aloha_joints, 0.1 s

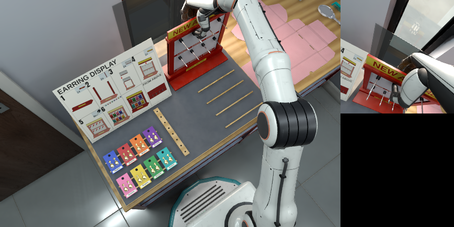R joints 27 34 67 11 57 -49, 767 -251 281, 0 12 -99, 100 -5 0, 39, tips 24 38 160, 32 99 175, 2 98 174, -19 102 169, -39 134 153. Torso joints 573. Base. Camera 259 200 1096, 30 -20 -93, -56 -83 0
[0.478, 0.601, 1.171, 0.193, 1.001, -0.864, 0.29, 0.024, 0.038, 0.160, 0.032, 0.099, 0.175, 0.002, 0.098, 0.174, -0.019, 0.102, 0.169, -0.039, 0.134, 0.153, 0.573, 0.000, 0.000, 0.000]

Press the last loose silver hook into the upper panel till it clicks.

[0.474, 0.618, 1.142, 0.186, 1.010, -0.857, 0.30, 0.024, 0.037, 0.160, 0.032, 0.099, 0.175, 0.002, 0.099, 0.174, -0.019, 0.102, 0.169, -0.040, 0.134, 0.153, 0.572, 0.000, 0.000, 0.000]
